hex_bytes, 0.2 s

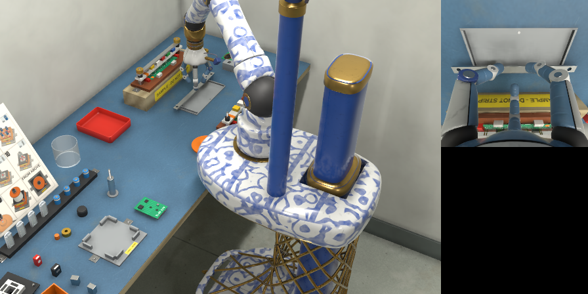R -87 1221 1826, 0 100 -1, -86 -1 -51, 43, tips 0 -30 147, 26 15 147, -25 15 147. Base. Camera 1275, 0 64 77, 100 0 0

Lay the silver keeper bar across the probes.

7F97F18D98077F67E8B1C800800800800800800800800800800800800
